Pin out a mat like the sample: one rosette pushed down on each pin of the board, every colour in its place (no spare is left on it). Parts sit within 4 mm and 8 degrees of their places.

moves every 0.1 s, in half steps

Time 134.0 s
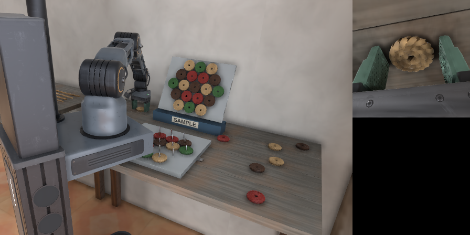C522 R456630598500600500411500545068e452535527

hold
R501500498500500500460
R501500498500500500460
R500500500500500500490
R500500500500500500490
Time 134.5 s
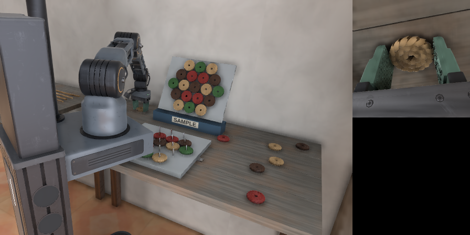C522 R456630598500600500411500545055e452535527

R500488500500500500490
R500468500
R505446486
R514428466
R524430441
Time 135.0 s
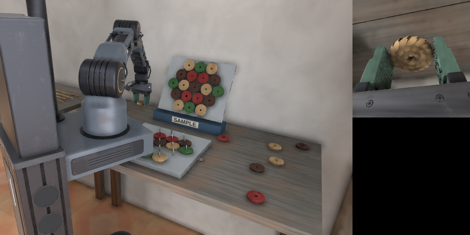C522 R458617593500600501411500545055e453524523

R532452420
R537476409
R537490404
R539498403
R539500403
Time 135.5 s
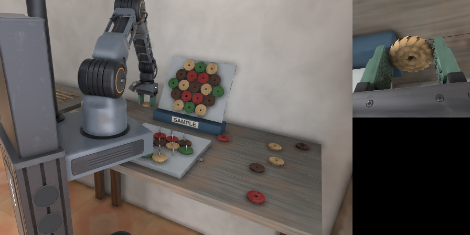C522 R469612567500600501411500546055e458503511

R539500403
R539500403
R539500403
R537500404
R537502404
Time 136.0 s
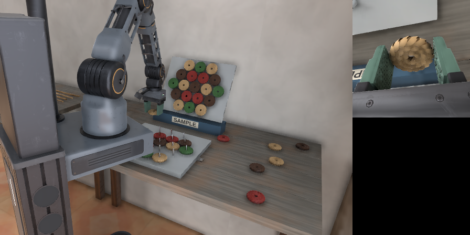C522 R479612540500600501411500546055e464492499

R539502403
R535506415
R527512433
R516512460
R507506483
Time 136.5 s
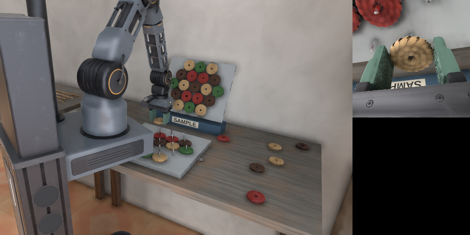C522 R487615522500600500411500546055e470488491

hold
hold
R500512503
R500524500
R500524500
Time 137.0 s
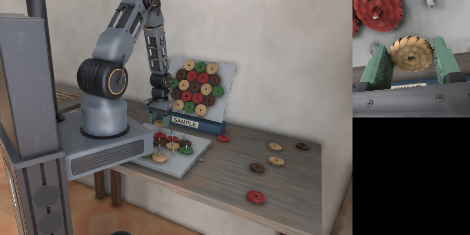C522 R487617522500600500411500546055e471490493

R500518500
R500516500
R500516500
R500516500
hold
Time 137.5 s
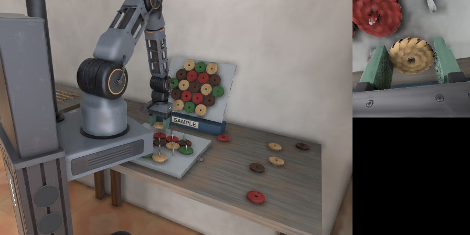C522 R487621522500600500411500546055e472492495

hold
hold
R500504500499500502510
R500500500499500502507
R500500500500500500500
hold
